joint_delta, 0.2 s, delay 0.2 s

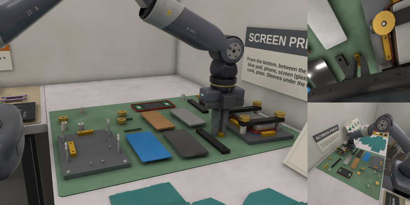R joints 6 69 48 0 63 -88, 673 -60 14, 0 0 -100, 99 -13 0, 11. Torso joints 523. Base. Camera 236 -635 320, 37 88 -31, 92 -38 1

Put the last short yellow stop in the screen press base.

R509418612499471579497 B500500500
